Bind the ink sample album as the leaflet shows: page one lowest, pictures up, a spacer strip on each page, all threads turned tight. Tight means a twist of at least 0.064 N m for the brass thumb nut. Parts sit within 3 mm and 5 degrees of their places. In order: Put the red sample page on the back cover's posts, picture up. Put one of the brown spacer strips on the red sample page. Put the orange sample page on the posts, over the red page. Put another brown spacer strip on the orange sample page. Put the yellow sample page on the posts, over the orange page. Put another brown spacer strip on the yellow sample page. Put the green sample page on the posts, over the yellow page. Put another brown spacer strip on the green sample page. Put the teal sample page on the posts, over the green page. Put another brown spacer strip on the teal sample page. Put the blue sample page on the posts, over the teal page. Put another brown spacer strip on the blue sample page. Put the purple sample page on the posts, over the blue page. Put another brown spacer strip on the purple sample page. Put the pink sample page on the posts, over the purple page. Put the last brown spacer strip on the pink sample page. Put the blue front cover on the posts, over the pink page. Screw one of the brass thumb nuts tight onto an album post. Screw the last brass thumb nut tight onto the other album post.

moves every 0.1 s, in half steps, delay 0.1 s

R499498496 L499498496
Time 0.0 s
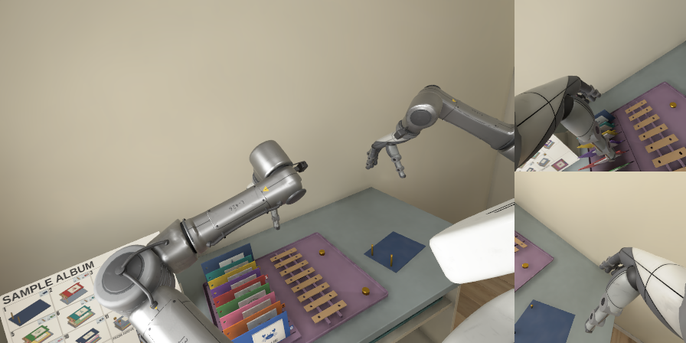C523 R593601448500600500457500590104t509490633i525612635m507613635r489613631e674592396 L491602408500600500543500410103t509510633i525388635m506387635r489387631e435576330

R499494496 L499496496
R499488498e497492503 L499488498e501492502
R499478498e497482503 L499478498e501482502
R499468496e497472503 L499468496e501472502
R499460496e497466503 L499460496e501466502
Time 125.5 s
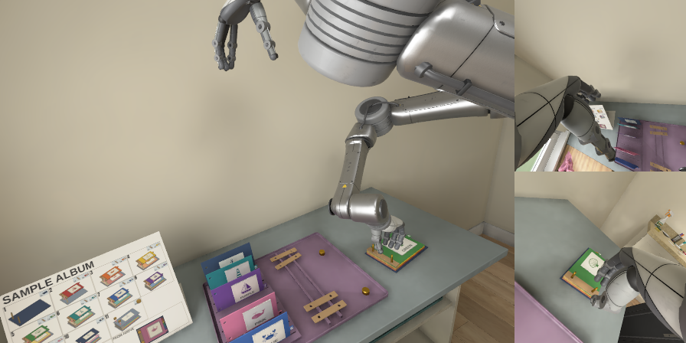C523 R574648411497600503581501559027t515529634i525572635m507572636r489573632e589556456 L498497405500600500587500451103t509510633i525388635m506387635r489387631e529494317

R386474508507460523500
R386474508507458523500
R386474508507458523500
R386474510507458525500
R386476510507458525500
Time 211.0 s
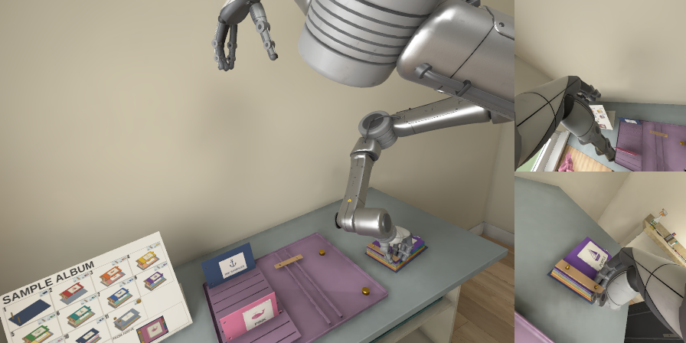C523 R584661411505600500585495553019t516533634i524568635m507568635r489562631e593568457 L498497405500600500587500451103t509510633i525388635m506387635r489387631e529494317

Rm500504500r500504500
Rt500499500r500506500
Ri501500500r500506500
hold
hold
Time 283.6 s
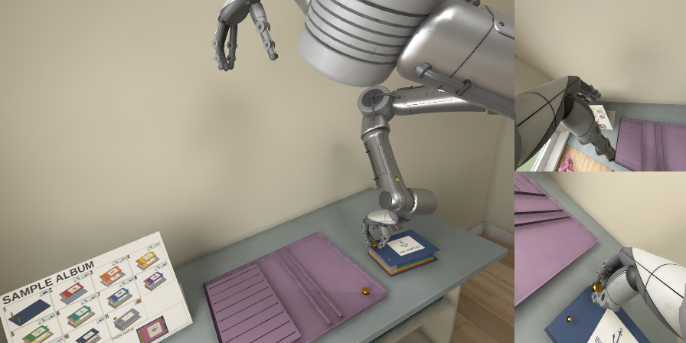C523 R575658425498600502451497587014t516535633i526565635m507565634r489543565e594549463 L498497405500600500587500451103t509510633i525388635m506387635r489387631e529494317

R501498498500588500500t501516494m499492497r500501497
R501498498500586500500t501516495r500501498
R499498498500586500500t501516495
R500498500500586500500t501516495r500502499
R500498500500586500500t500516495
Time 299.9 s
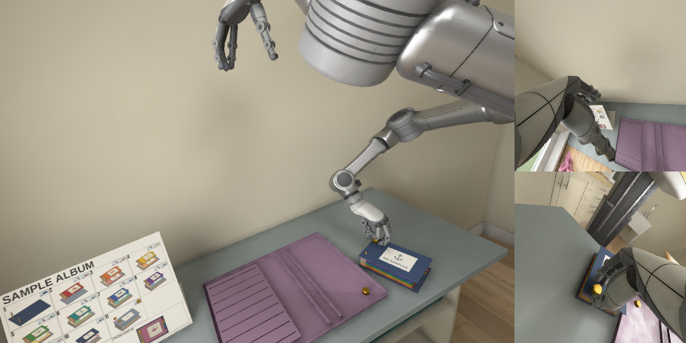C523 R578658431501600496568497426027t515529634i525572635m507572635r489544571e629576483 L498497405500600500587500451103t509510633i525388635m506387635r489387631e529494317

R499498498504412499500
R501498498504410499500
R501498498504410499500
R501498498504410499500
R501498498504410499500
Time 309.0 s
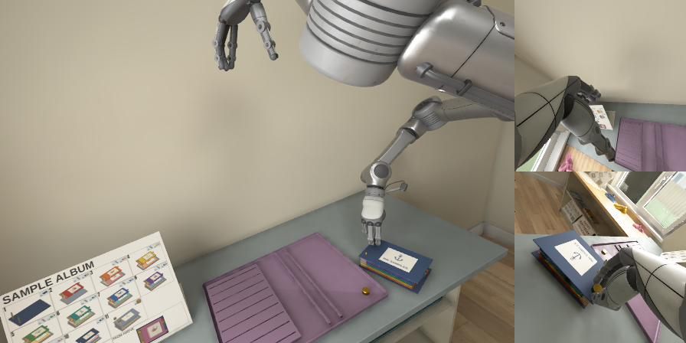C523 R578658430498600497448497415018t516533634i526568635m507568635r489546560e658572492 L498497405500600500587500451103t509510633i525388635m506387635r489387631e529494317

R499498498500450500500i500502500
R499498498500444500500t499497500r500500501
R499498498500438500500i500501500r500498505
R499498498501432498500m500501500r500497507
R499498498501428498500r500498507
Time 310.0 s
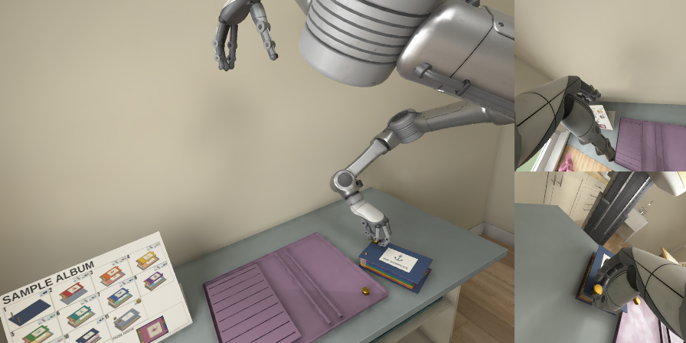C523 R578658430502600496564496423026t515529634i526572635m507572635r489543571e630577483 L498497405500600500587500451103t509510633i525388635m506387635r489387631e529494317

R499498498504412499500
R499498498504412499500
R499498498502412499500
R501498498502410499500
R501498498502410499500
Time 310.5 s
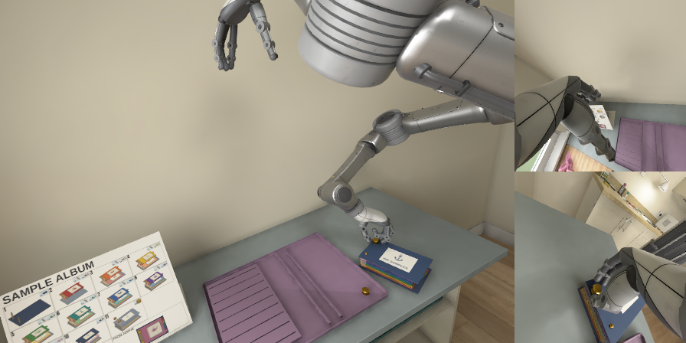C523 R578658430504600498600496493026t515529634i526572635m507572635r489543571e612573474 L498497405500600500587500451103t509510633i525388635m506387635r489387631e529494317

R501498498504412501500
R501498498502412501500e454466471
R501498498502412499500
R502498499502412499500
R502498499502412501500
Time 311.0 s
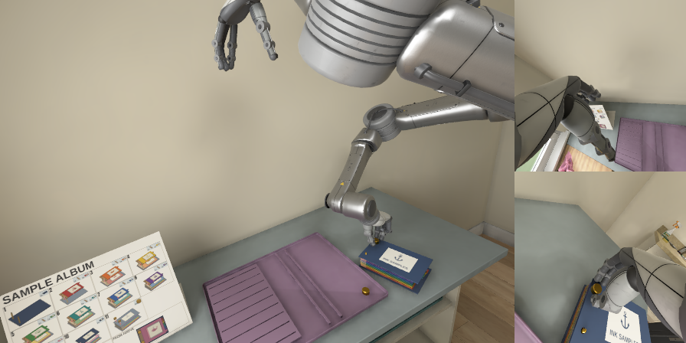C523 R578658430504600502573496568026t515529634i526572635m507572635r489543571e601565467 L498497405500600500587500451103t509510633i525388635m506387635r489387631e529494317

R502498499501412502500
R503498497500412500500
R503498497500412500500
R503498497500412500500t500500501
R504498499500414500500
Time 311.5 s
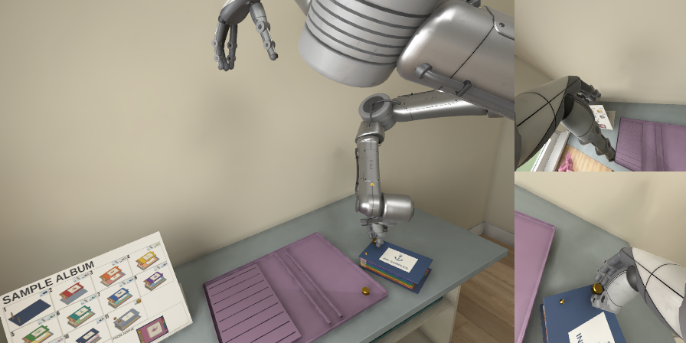C523 R578658430501600503500497600026t515529634i526572635m507572635r489543571e596556464 L498497405500600500587500451103t509510633i525388635m506387635r489387631e529494317

R504498499501414502500
R504498501501416502500t500499500
R504498501500426500500
R502500501500440500500t500498500e503464503
R502500499500460500500
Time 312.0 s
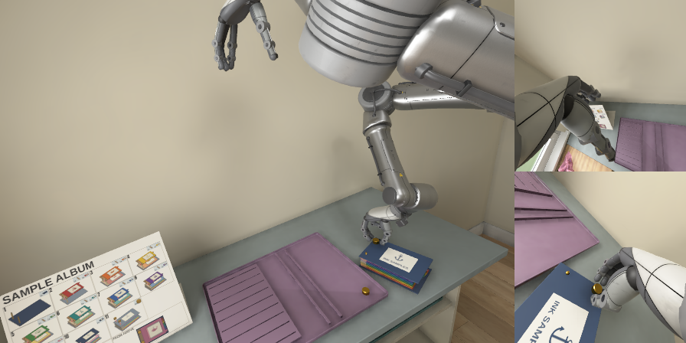C523 R578658430498600503432497573026t515530634i526572635m507572635r489543571e596545465 L498497405500600500587500451103t509510633i525388635m506387635r489387631e529494317

R502498499500482500500
hold
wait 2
Rt500501500
hold
R501500502
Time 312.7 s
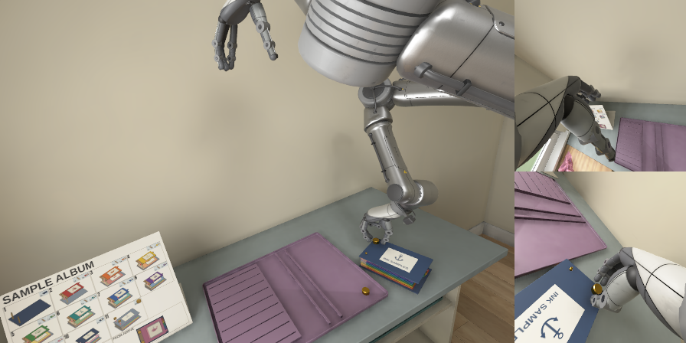C523 R578658430498600503423497564027t515529634i526572635m507572635r489543571e596541465 L498497405500600500587500451103t509510633i525388635m506387635r489387631e529494317

hold
hold
hold
R502498499499502502500t501504500i500498500m500497500
R503498497499506502500t501507500i500495500m500494500
Rt501505500i500492500m500491500
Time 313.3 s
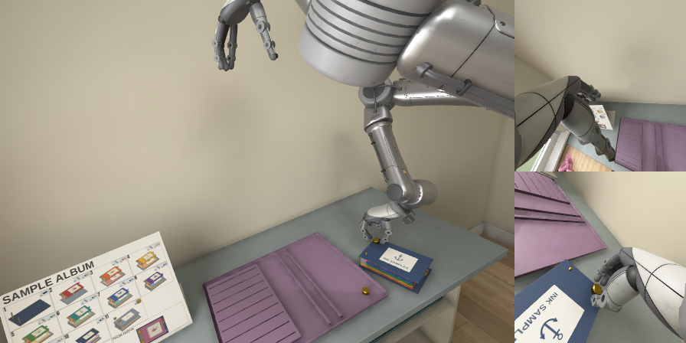C523 R578658430498600502423497564025t515530634i526572635m507571635r489543571e596541465 L498497405500600500587500451103t509510633i525388635m506387635r489387631e529494317

R501500498501502502500t500499500m500496501
Rt500501500i500501500m499500500
R501500498500502500500t501515496i499497499m499495497r500500499
Rt503527490i498490496m499489494r500500497
Rt504535484i497484494m499484492
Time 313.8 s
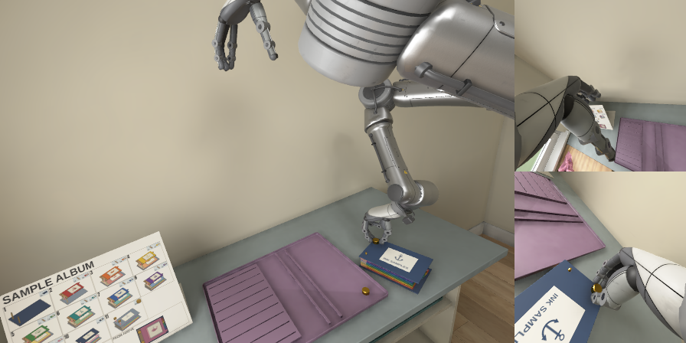C523 R578658430497600502425496566016t516534634i526567635m506566635r489543571e596542465 L498497405500600500587500451103t509510633i525388635m506387635r489387631e529494317

Rt503532486r500500497
R500498500500504500500t503531486i497484494r500500497
R502498499500516500500t503531486r500500497
R502498499500528500500t503532486i498483494r500500497
R501498498500544500500t503531486r500501497
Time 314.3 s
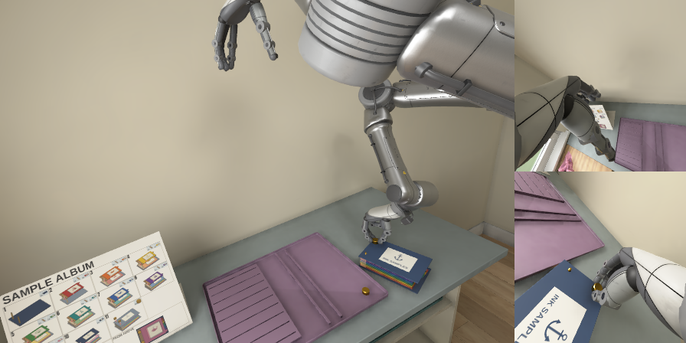C523 R578658430497600502429497570012t516537634i525566635m505564634r489543566e596543465 L498497405500600500587500451103t509510633i525388635m506387635r489387631e529494317

R501498498500556500500t503531486r500501497
R501498498500560500500t502531486r500501497
R501500498500562500500t502531486r500501498
R501498498500562500500t502531486i496483493
R501498498500562500500t502531486r500502499
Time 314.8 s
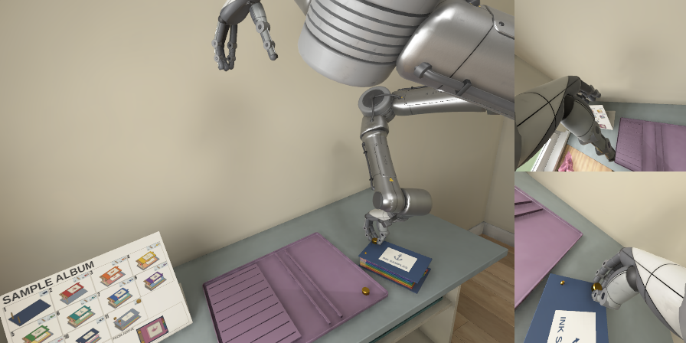C523 R578658430498600503471497596011t516538633i526566635m505564634r489545561e595551464 L498497405500600500587500451103t509510633i525388635m506387635r489387631e529494317

R500500500500560500500t502531486
R500498500500560500500t502531486i497482493
R502498499499562498500t501531486
R500498500500562500500t501531486
R500498500500560500500t501531486m501487494
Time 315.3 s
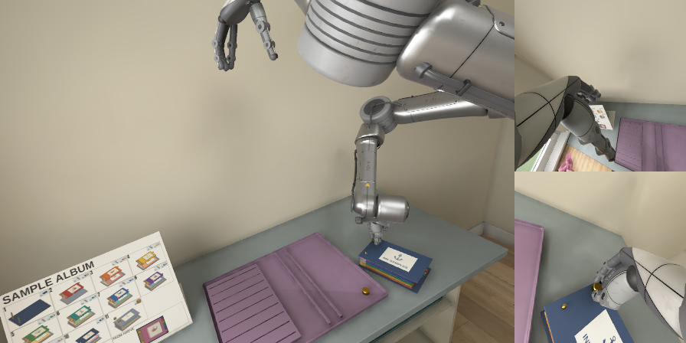C523 R578658430501600504528496596011t516537633i526567635m505563634r489547560e597559465 L498497405500600500587500451103t509510633i525388635m506387635r489387631e529494317

R500498500498560501500t501531486
R502498499498562501500t501531486
R502500499500562500500t501531486
R502498499500560500500t501531486
R502498499500560500500t501531486
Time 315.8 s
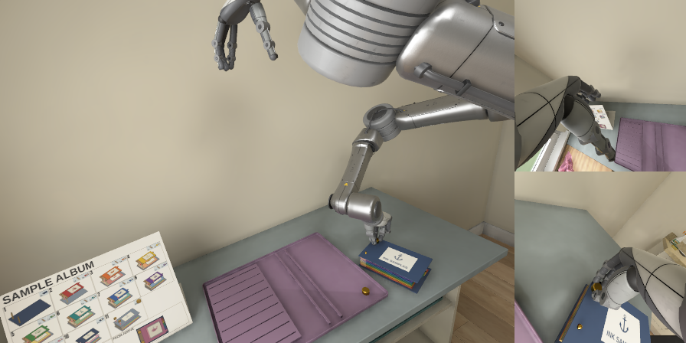C523 R578658430502600502576497565012t516537634i526567635m506564634r489547560e601566467 L498497405500600500587500451103t509510633i525388635m506387635r489387631e529494317

R502500499499560502500t500531486
R502498499499560502500t500531486
R502498499500552500500t500531487
R500500500500540500500t500531486
R500500500498522501500t500531486
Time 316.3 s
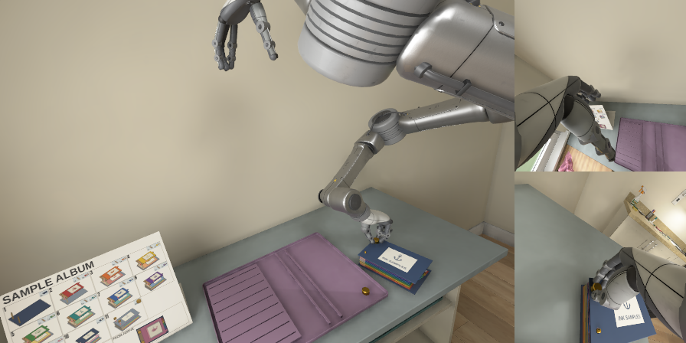C523 R578658430503600501598497518012t516537634i526566635m507564635r489547560e607571470 L498497405500600500587500451103t509510633i525388635m506387635r489387631e529494317

Rt500531486
Rt500531486
Rt500531487
R501498498500502500500t500531487
R501500498500510500500t500531487
R502502499501518502500t500531487
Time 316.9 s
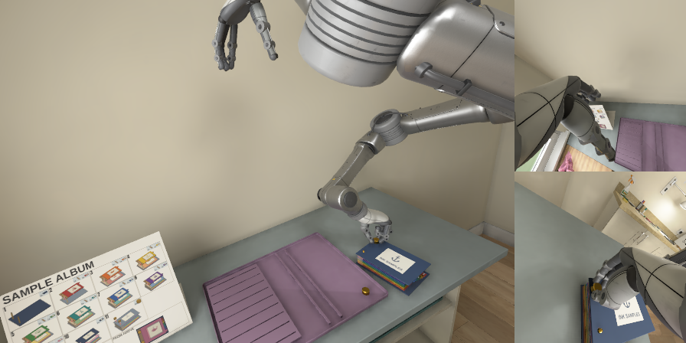C523 R578658430503600500600497508012t516537634i526566635m507564635r489547560e609572471 L498497405500600500587500451103t509510633i525388635m506387635r489387631e529494317

R502502499501524502500t500531486
R502502499500522500500t500531486
R502502499500514500500t500531486
Rt500531486
R501502498t500531486
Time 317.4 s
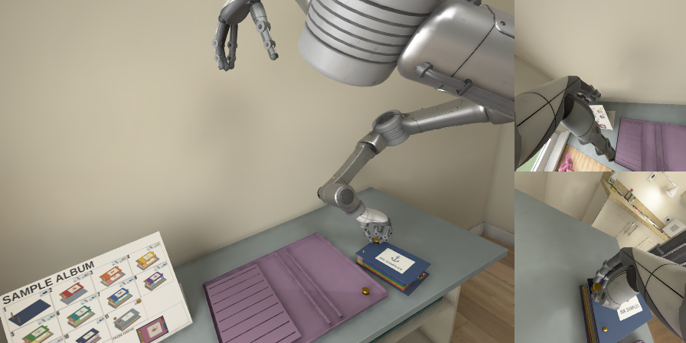C523 R578658431503600500600497492012t516537634i526566635m507564635r489547560e611574473 L498497405500600500587500451103t509510633i525388635m506387635r489387631e529494317

R501502498500502500500t500531486
Rt499524490i497487495m499489495
Rt499508498i499496499m500496499
Rt500499500i500501500m501500500
Rm500501500
Ri500501500
Rt500499500m500501500
Rt500497500i500502500m500503500
Rt499492500i499507500m500507500r500499503
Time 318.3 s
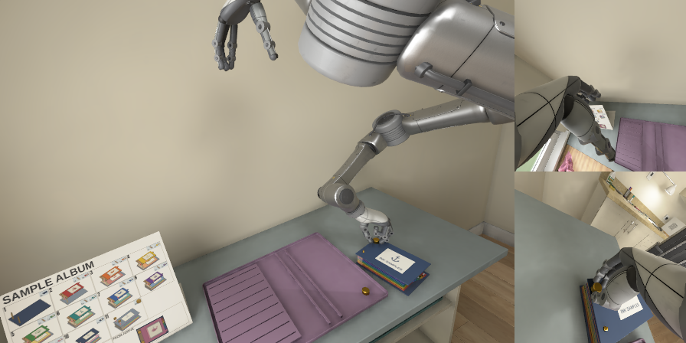C523 R578658430503600500600497491016t516535634i527568635m507567635r489547560e611574473 L498497405500600500587500451103t509510633i525388635m506387635r489387631e529494317

Rt498491500i499508500r500497506
Rt498491501i499504500m500503500r500497507
Rt499493501i500499500r500498507
hold
Rr500500503
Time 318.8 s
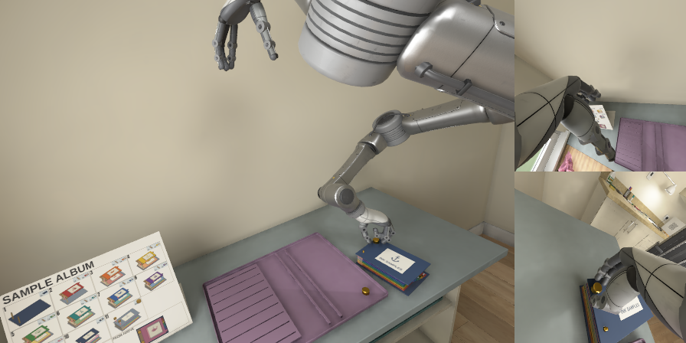C523 R578658430503600500600497491030t515528634i525575635m507573635r489543568e611574473 L498497405500600500587500451103t509510633i525388635m506387635r489387631e529494317

hold
R502496499
R502486499
R501472498t500499501
R498452494500498500500t500503500
R495438489500492500500t501504500
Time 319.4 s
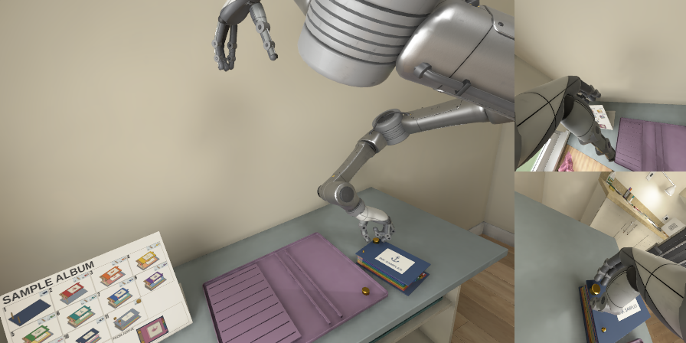C523 R578656431503600500600497491033t514524634i526573635m507573635r489543571e612572474 L498497405500600500587500451103t509510633i525388635m506387635r489387631e529494317

R487444477500478500500
R476460461500464500500
R468480447499452498500e424470445
R463496438501444498500e413464429
R461502436502440499500e417474420
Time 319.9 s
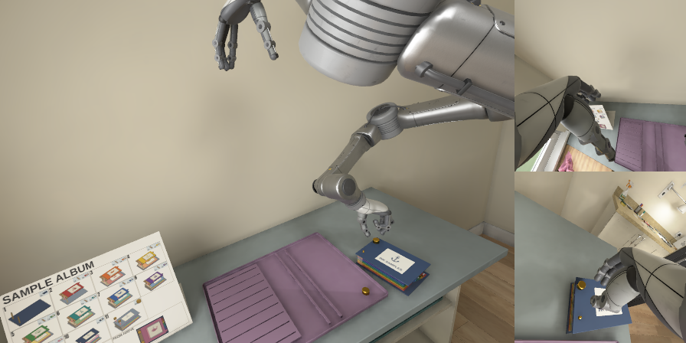C523 R573644423503600500599497516029t515528634i526573635m507573635r489543571e602564468 L498497405500600500587500451103t509510633i525388635m506387635r489387631e529494317

R461502436501440502500e424468418
R463502438501440502500e433468417
R463502438500440500500
R463502438500442500500
R463502438501442502500
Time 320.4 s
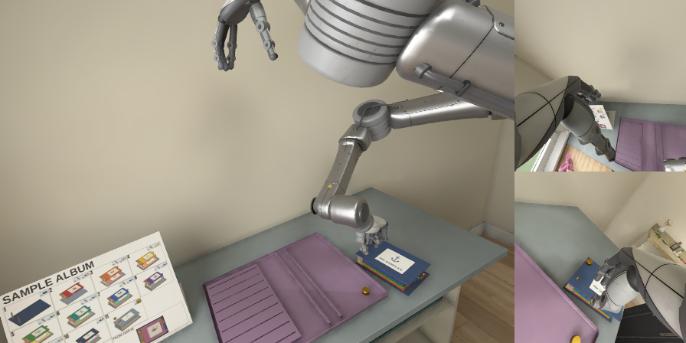C523 R563645406503600502575496566029t515528634i526573635m507573635r489543571e583556447 L498497405500600500587500451103t509510633i525388635m506387635r489387631e529494317

R465506441501444502500
R468512445501448502500
R476528459499460502500
R485542475499474502500
R495542489500488500500
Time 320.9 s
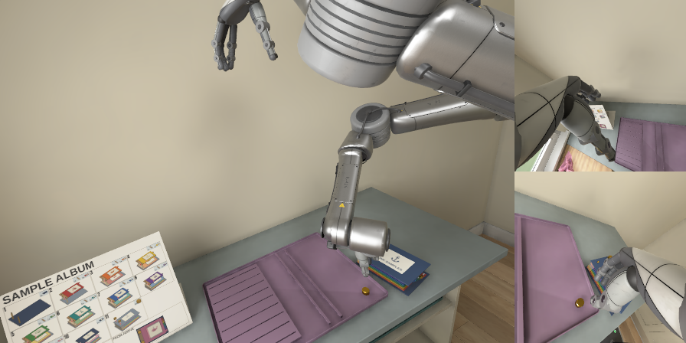C523 R553649391502600503537496593029t515528634i526573635m507573635r489543571e575556428 L497497404500600500587500451103t509510633i525388635m506387635r489387631e529494317

R501532498
R504518501
hold
hold
hold
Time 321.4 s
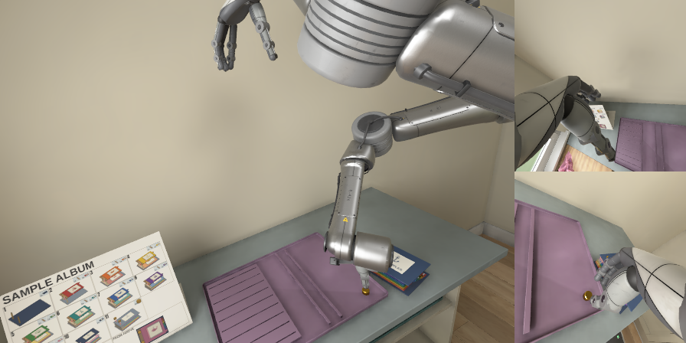C523 R553657390502600503531496595029t515528634i526573635m507573635r489543571e575560425 L497497405500600500587500451103t509510633i525388635m506387635r489387631e529494317

hold
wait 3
R505510503
R507522502501498502500
R506534500
R506542500
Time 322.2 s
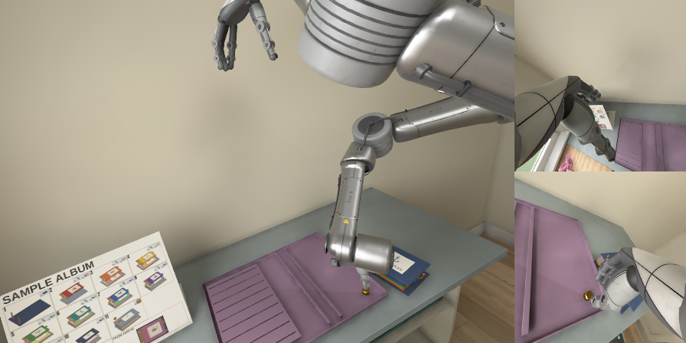C523 R553659390501600504531496595029t515528634i526573635m507573635r489543571e575562425 L497497405500600500587500451103t509510633i525388635m506387635r489387631e529494317

R504538501
R504528501
R502520499
R502514499
hold
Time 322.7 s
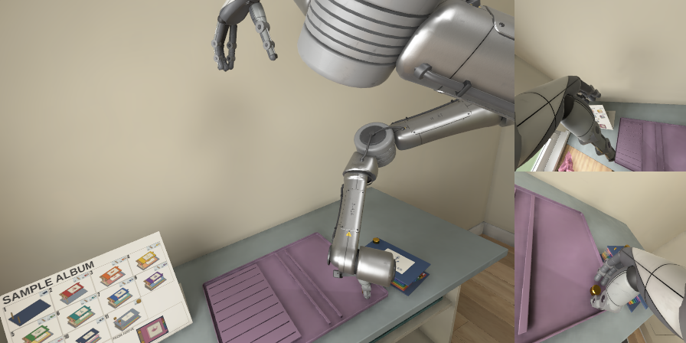C523 R553668390501600504531496595029t515528634i526573635m507573635r489543571e576568422 L497497405500600500587500451103t509510633i525388635m506387635r489387631e529494317

hold
hold
Rt500501500i500499500m500499500
Rt501505500i500496500m500495500
Rt501508500i500493500m500492500
Rt501505500i500491500m500495500
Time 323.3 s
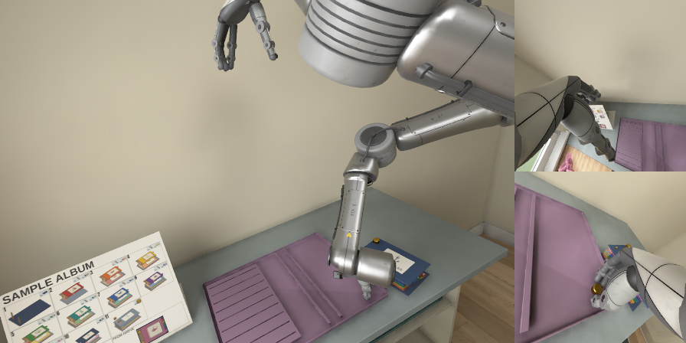C523 R553668390500600503531497595025t515529635i526571635m507570635r489543571e576568422 L497497404500600500587500451103t509510633i525388635m506387635r489387631e529494317

Rt501507499i500496500m500495500
Rt501508499i500496500m500496500
hold
Rt501504499i499500500m500499500
Rt501510497i499498499m500497498r500500499
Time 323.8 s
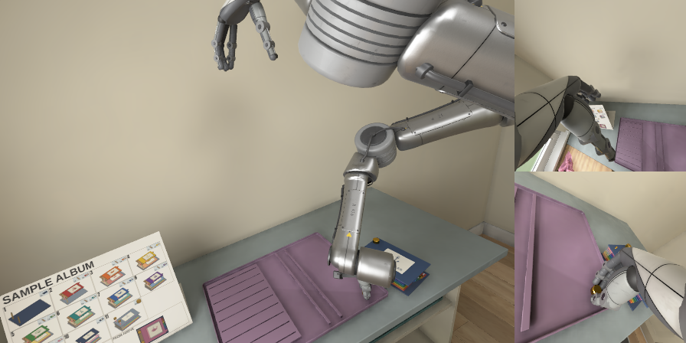C523 R553668390500600503531497595017t515531635i526564636m507564636r489543571e576568422 L497497404500600500587500451103t509510633i525388635m506387635r489387631e529494317

Rt502515495i499496498m500495497r500500497
Rt502518495i499494498m499494497
Rt501517496r500500497
Rt501516496r500500497
Rt501516496r500500497
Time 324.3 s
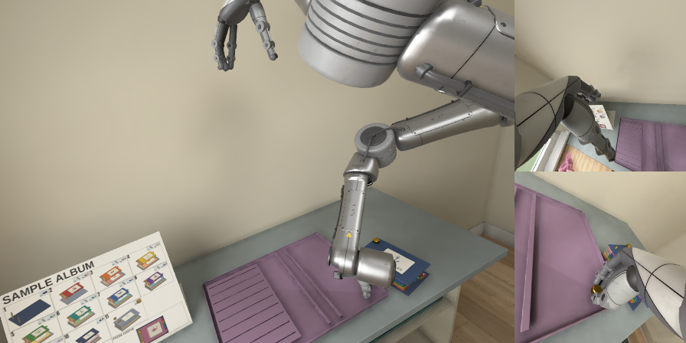C523 R553668390500600503531497595014t516533634i525564635m506563635r489543567e576568422 L497497404500600500587500451103t509510633i525388635m506387635r489387631e529494317

Rt501516496r500500497
Rt501516496r500501497
Rt501516495r500501497
Rt501515495i499494498
Rt500515495r500501498
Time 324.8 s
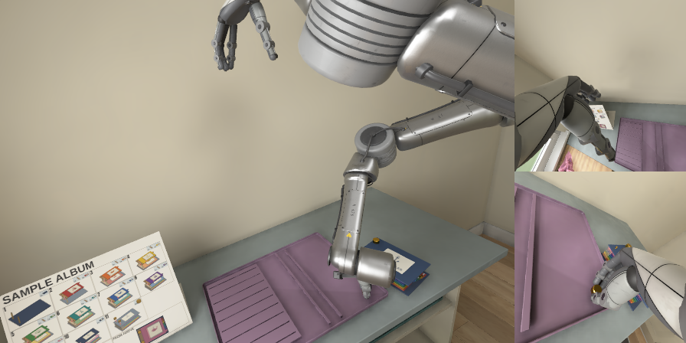C523 R553668390500600503531497595014t516533634i525564635m506563635r489544562e576568422 L497497404500600500587500451103t509510633i525388635m506387635r489387631e529494317

Rt500515496
R503498503t500515496r500501499
R503488503t500515496r500502499
R505474503500498500500t500515496
R505450503500496500500t500514496
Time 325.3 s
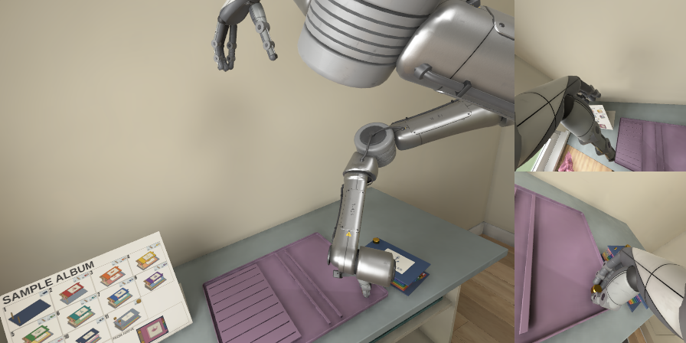C523 R553667390501600503531497595014t516533634i525564635m506563635r489547560e576568423 L497497405500600500587500451103t509510633i525388635m506387635r489387631e529494317

R504434507500492500500t499514496i499493498
R507436517500480500500t499514496
R513448530500466500500t499514496
R516464541500452500500t499514496
R518476549502444499500t499514496
